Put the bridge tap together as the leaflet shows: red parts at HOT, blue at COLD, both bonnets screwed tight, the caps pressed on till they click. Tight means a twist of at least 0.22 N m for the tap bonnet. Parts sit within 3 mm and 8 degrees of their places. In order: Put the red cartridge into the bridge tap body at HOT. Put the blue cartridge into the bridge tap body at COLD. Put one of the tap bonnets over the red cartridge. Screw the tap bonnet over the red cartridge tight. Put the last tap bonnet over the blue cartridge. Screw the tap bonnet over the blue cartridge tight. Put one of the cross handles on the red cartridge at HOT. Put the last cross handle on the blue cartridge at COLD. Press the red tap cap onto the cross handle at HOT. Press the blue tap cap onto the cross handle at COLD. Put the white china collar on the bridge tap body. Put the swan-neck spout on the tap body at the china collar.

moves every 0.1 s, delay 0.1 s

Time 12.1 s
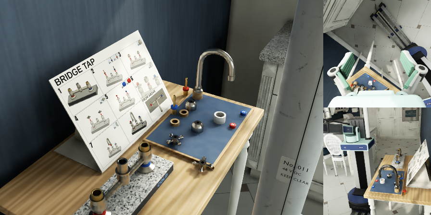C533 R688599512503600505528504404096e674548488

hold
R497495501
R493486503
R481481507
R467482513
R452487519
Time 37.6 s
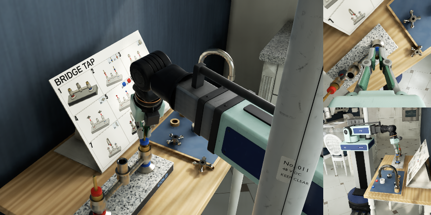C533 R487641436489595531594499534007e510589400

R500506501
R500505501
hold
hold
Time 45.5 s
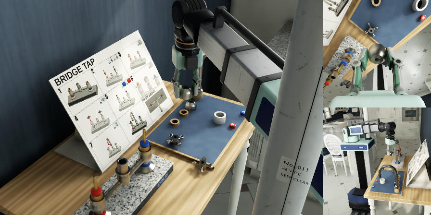C533 R514628466500600501597500524040e524575443

R456500439499487500500
R456500439500487500500
R456500440500487500500
R456500440500487501500
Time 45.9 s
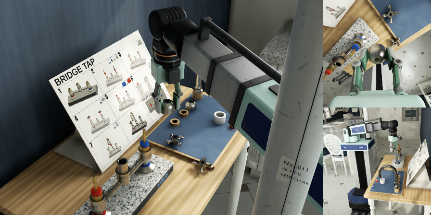C533 R501628447501600500593499537040e514575426

R456500440499487501500
R456499439499488501500
R456499439499489500500
R456500439499489500500
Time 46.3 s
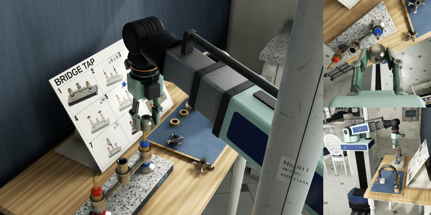C533 R486628427500600501586500551040e501576406

R457500440499490500500
R457500440499490501500
R459501443500492501500
R462503448500493501500
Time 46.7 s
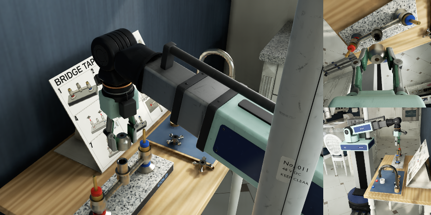C533 R474628410501600500581499559040e493576394

R469507458500495500500
R477511468
R486514480
R492516489
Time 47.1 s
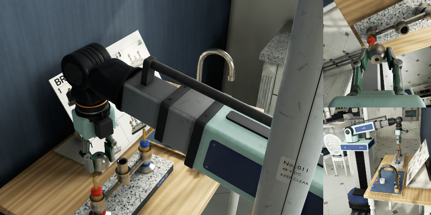C533 R464630396500600501577499564040e484577382

R497518496
R499518499
R500514500
R500509500
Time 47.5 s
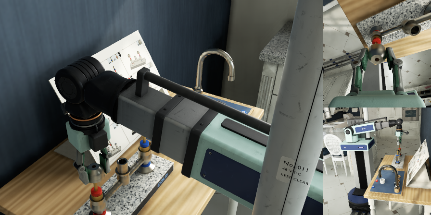C533 R462635393500600500577500564040e483581380

hold
hold
hold
hold
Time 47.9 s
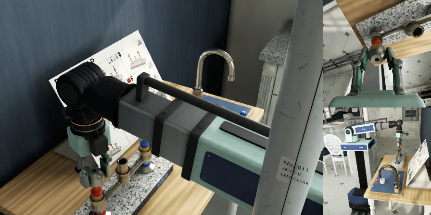C533 R462637393500600500577500564040e483583380

R500501500
R499503500500500501500
R499505500
R499507500
R499507500
R500507500
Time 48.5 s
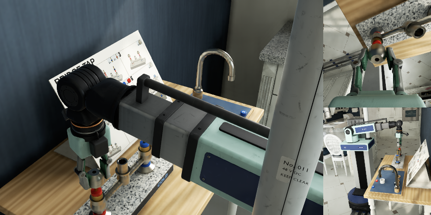C533 R462639393499600500577500564040e483585380

R500507500
R500507500
R500508500
R500508500
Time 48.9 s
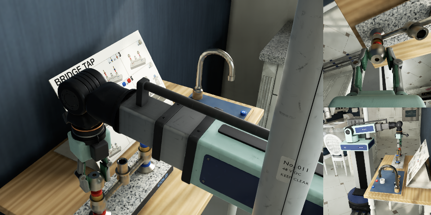C533 R462641393499600500577500564040e483586380

R500507500
R500507500
R500507500
R500507500
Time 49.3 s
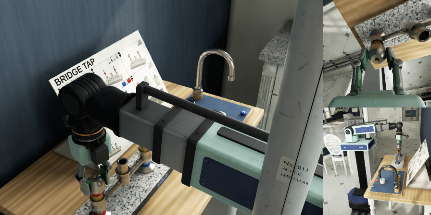C533 R462643393499600500577500564040e483588380

R500507500
R500507500
R500507500
R500507500
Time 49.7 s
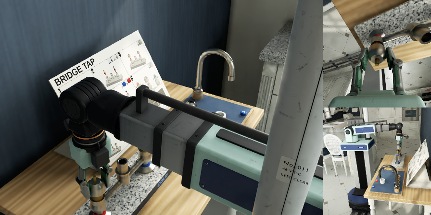C533 R462646393499600500577500564040e483591380

R500507500
R500507500
R500506500
hold
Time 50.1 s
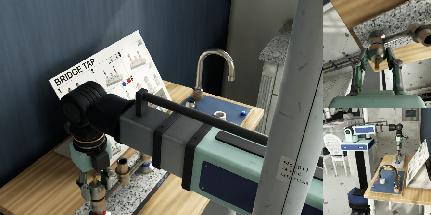C533 R462648393499600500577500564040e483592380

hold
hold
R500503499500522500500
R500503499500545501500
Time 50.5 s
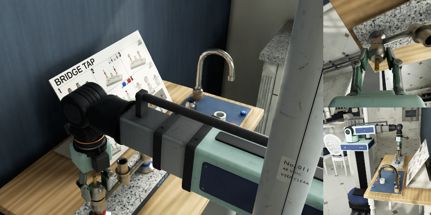C533 R462648393499600500579500562040e483592380

R500503499500565501500
R500503499499574501500
R500503500499577501500
R500503500499578501500
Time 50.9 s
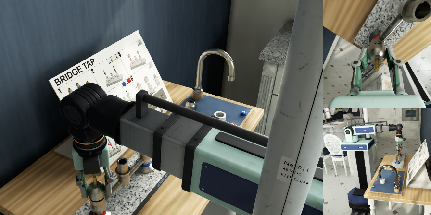C533 R462648393499600501600501507040e483592380

R499503500499578501500
R499503500499578501500
R499503500499578501500
R499503500499578501500
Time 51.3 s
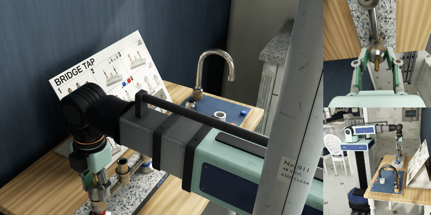C533 R461648393500600501574501432040e483592380

R499503500499578501500
R499503500499578501500
R499503500499579501500
R499503500499579501500
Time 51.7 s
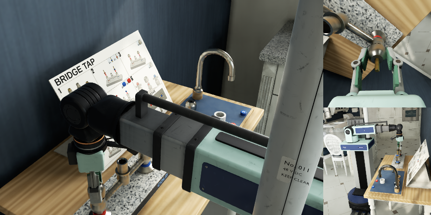C533 R461648393499600501491501400040e483592380

R500503501499579501500
R500503501499578501500
R500503501499578501500
R500503501499578501500
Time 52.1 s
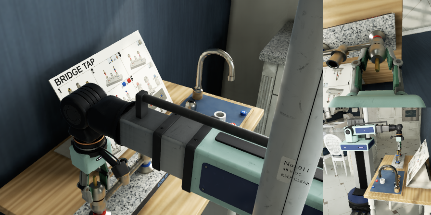C533 R461648393499600501422500438040e483592380

R500503501499578501500
R500503501499578501500
R500503501499579501500
R500503500499579501500
